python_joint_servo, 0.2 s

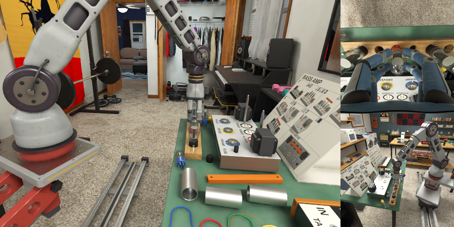R joints 38 32 107 0 40 -59, 714 -328 92, 0 0 -100, 93 37 0, 22, tips 19 -19 146, 18 19 146, -18 21 146, -18 -20 146. Torso joints 385. Camera -29 -609 391, 83 44 -34, 47 -88 1
arm.servo_j([0.658, 0.562, 1.873, -0.003, 0.705, -1.037])
arm.gripper.move(0.022)
arm.move_thumb(0.019, -0.019, 0.146)
arm.move_index(0.018, 0.019, 0.146)
arm.move_middle(-0.018, 0.021, 0.146)
arm.move_ring(-0.018, -0.020, 0.146)
torso.move(0.385)

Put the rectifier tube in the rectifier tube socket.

arm.gripper.move(0.005)
arm.move_thumb(0.018, -0.008, 0.142)
arm.move_index(0.018, 0.003, 0.140)
arm.move_middle(-0.018, 0.005, 0.141)
arm.move_ring(-0.018, -0.002, 0.140)
